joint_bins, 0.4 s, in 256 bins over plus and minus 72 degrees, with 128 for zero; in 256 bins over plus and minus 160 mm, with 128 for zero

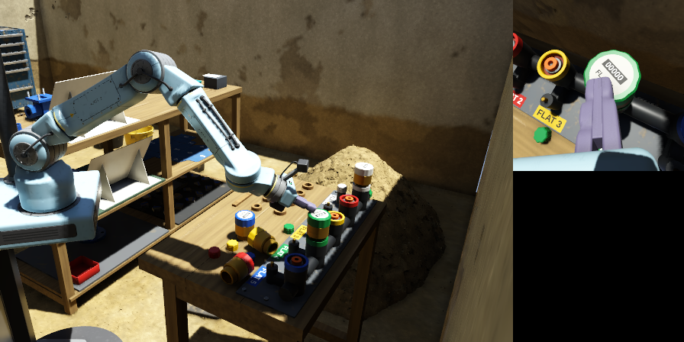R joints 22 52 -17 85 -44 -35 -120, 722 -354 169, 85 -19 -49, -22 -98 1, 0. Torso joints 583. Base. Camera 342 -1201 674, 25 88 -41, 97 -26 3

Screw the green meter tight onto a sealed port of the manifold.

132 129 130 122 120 128 134 106 128 128 128 128
